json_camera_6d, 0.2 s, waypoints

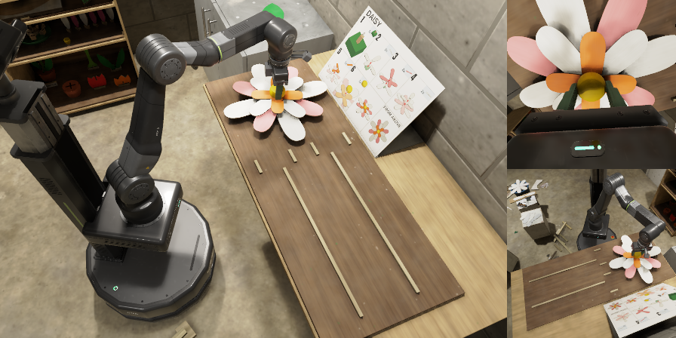R 81 -271 1344, -1 56 83, 10 83 -56, 52. Base. Camera 1873, 1 -56 -83
{"arm": {"position": [0.081, -0.271, 1.344], "rotation": [0.995, -0.083, 0.063, 0.104, 0.825, -0.555], "gripper": 0.052}, "base": [0.000, 0.000, 0.000]}

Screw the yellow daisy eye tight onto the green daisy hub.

{"arm": {"position": [0.081, -0.271, 1.345], "rotation": [0.930, 0.307, -0.201, -0.367, 0.770, -0.522], "gripper": 0.042}, "base": [0.000, 0.000, 0.000]}
